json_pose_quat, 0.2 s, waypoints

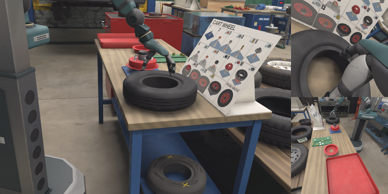R 105 -629 918, 0 5 -100, 4 -100 -5, 96, tips 15 -15 121, 21 106 124, 4 109 124. Base. Camera -992 -846 1261, 90 22 -39, 25 -97 5
{"arm": {"position": [0.105, -0.629, 0.918], "rotation": [0.025, -0.999, -0.022, -0.001], "gripper": 0.096, "thumb": [0.015, -0.015, 0.121], "index": [0.021, 0.106, 0.124], "middle": [0.004, 0.109, 0.124]}, "base": [0.000, 0.000, 0.000]}

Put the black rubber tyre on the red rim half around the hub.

{"arm": {"position": [0.093, -0.636, 0.917], "rotation": [0.024, -1.000, -0.012, -0.002], "index": [0.021, 0.109, 0.123], "middle": [0.004, 0.109, 0.123]}}
